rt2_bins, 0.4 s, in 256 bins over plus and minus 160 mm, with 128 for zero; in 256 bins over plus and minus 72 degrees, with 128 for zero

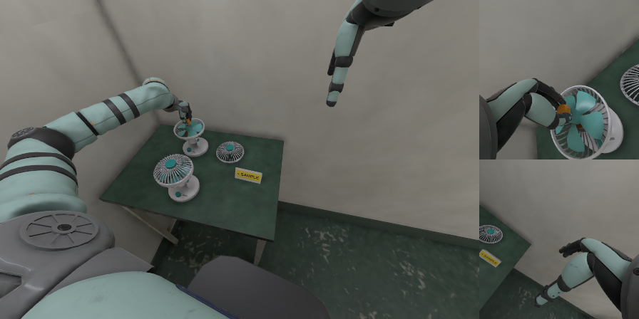R 405 -3 467, 0 0 -100, 100 0 0, 81, tips 13 -10 103, 18 89 104, 3 90 105. L 561 467 164, 0 0 -100, -97 -23 0, 16, tips 13 -25 104, 18 -53 105, 3 -54 105. Base. Camera 118 33 593, 58 26 -77, 37 -93 -4

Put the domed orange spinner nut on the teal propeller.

0 128 128 128 128 128 128 0 128 128 128 128 128 128 128 128 128 127 126 123 128 128 142 252 128 128 128 128 128 128 128 128 128 128 128 128
